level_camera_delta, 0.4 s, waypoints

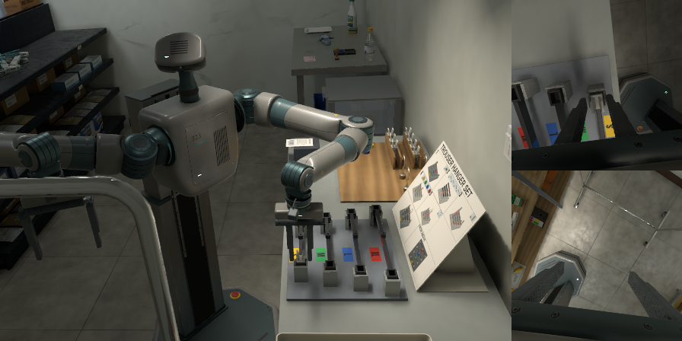R -508 691 977, 0 100 0, -97 0 -26, 128. L 61 882 1136, 0 100 0, -100 0 8, 40. Base. Camera 974, -4 47 88, 100 8 0

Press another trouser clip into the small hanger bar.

R500500500500500500500 L510460514500500500500 B500500500
